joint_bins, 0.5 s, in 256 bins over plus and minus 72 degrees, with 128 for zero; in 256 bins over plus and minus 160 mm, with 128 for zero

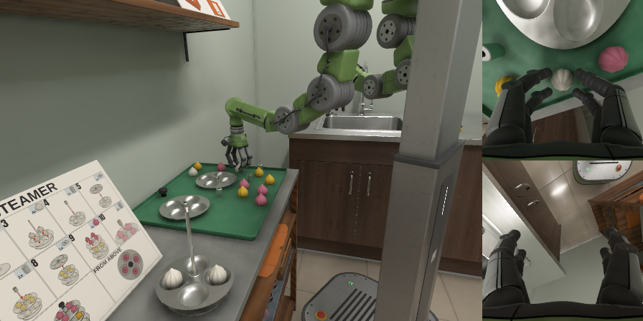R joints 24 -33 93 58 105 165 -9, 410 -342 212, 0 0 -100, 0 100 0, 126, tips 18 -74 147, 18 74 147, -18 74 147, -18 -74 147. L joints -4 10 35 53 139 120 -36, 560 164 36, 0 0 -100, 100 3 0, 34, tips 19 25 146, 18 -25 147, -18 -25 146, -18 25 146. Torso joints 758. Base. Camera -345 974 490, 70 -63 -33, -69 -73 -5

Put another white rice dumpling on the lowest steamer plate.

128 128 128 128 128 128 128 255 128 128 128 128 128 128 128 128 128 128 128 128 128 128 127 128 129 126 129 57 128 124 128 128 133 128 128 132 128 128 124 128 128 128 128 128
